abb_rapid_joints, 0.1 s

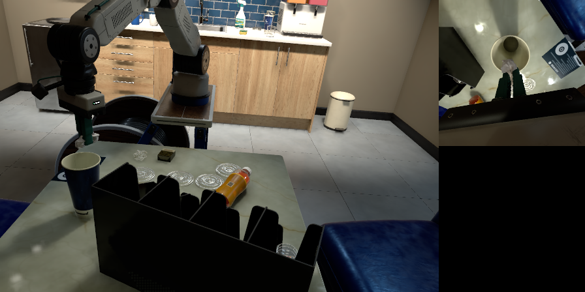R joints 104 45 65 0 70 20, 48 -759 211, 0 1 -100, -83 56 0, 6. Camera 355 -1478 576, 2 90 -44, 100 2 8
MoveAbsJ [104.5,45.4,64.5,0.2,70.5,19.5], vmax, fine, tool0;
g_MoveTo 5.9;

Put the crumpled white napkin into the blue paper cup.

MoveAbsJ [105.0,48.1,61.0,0.2,70.9,20.5], vmax, fine, tool0;
g_MoveTo 4.9;
